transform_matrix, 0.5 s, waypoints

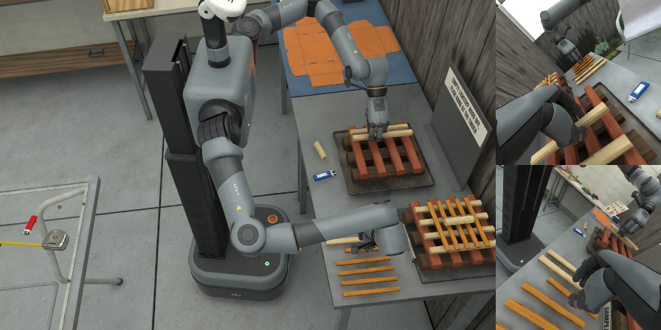R 501 -339 897, 0 0 -100, -21 98 0, 22, tips 17 27 124, 25 66 125, 6 66 124, -13 40 66. L 521 40 959, 1 0 -100, -21 98 -1, 14, tips 17 -32 123, 25 -62 124, 6 -62 125, -13 -42 57. Base. Camera 349 -1026 2100, -15 61 -77, 99 14 -9
right matrix: -0.977 -0.214 0.002 0.501 -0.214 0.977 -0.004 -0.339 -0.002 -0.005 -1.000 0.897; gripper: 0.022; thumb: 0.017 0.027 0.124; index: 0.025 0.066 0.125; middle: 0.006 0.066 0.124; ring: -0.013 0.040 0.066
left matrix: -0.978 -0.210 0.009 0.521 -0.210 0.978 -0.005 0.040 -0.008 -0.006 -1.000 0.959; gripper: 0.014; thumb: 0.017 -0.032 0.123; index: 0.025 -0.062 0.124; middle: 0.006 -0.062 0.125; ring: -0.013 -0.042 0.057
base: 0.000 0.000 0.000

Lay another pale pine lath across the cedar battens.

right matrix: -0.977 -0.214 0.002 0.501 -0.214 0.977 -0.004 -0.340 -0.001 -0.004 -1.000 0.896; gripper: 0.023
left matrix: -0.977 -0.212 0.008 0.524 -0.212 0.977 0.002 0.046 -0.008 0.000 -1.000 0.950; gripper: 0.000; thumb: 0.018 -0.042 0.120; index: 0.024 -0.056 0.123; middle: 0.006 -0.057 0.123; ring: -0.013 -0.041 0.057
base: 0.000 0.000 -0.001
